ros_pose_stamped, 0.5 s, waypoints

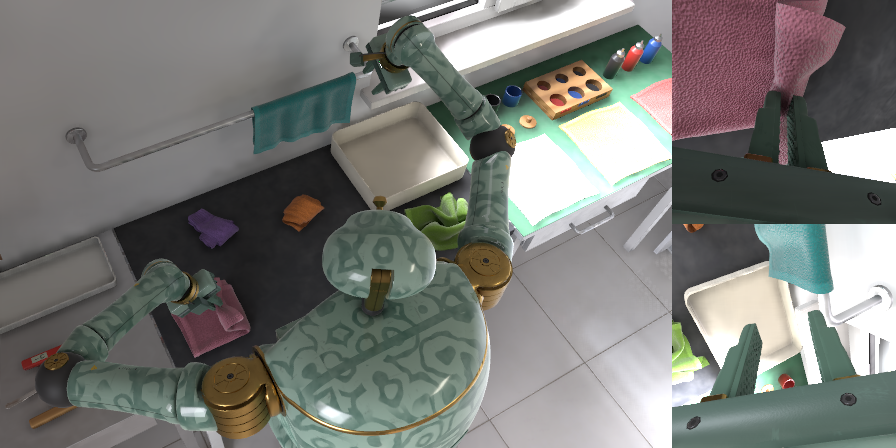R 566 -315 449, 47 0 -88, 88 -1 47, 39. L 408 166 79, -1 -45 -89, 0 -89 45, 8. Base. Camera -289 329 1451, 46 -32 -83, -49 -87 6
right_pose: {position: {x: 0.5665, y: -0.3149, z: 0.4490}, orientation: {x: 0.689, y: 0.683, z: 0.172, w: 0.170}}
right_gripper: {position: 0.0395}
left_pose: {position: {x: 0.4084, y: 0.1656, z: 0.0787}, orientation: {x: 0.973, y: -0.003, z: -0.004, w: 0.232}}
left_gripper: {position: 0.0080}
base: {forward: 0.0000, left: 0.0000, turn_left: 0.000}

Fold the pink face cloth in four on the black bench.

right_pose: {position: {x: 0.5669, y: -0.3161, z: 0.4482}, orientation: {x: 0.689, y: 0.683, z: 0.172, w: 0.170}}
right_gripper: {position: 0.0386}
left_pose: {position: {x: 0.4118, y: 0.1924, z: 0.0587}, orientation: {x: 0.947, y: -0.004, z: -0.003, w: 0.322}}
left_gripper: {position: 0.0047}
base: {forward: 0.0002, left: -0.0003, turn_left: 0.001}
